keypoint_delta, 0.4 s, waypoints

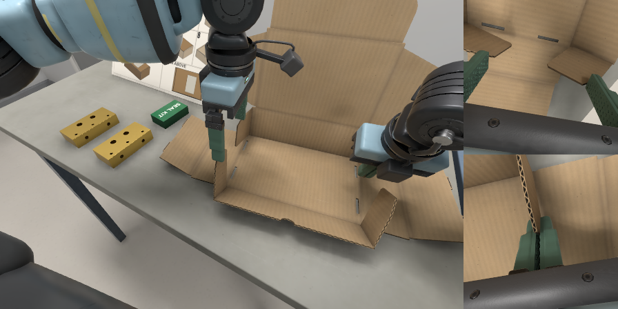R 258 333 270, 11 93 34, 95 0 -31, 2. L -2 270 309, -1 100 -1, -33 -1 -95, 110. Base. Head 19 47. Camera 374, 0 73 68, 100 0 0

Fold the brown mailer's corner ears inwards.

R501505504505502494497502496 L511511528507501525490500476 B500500500 E500500
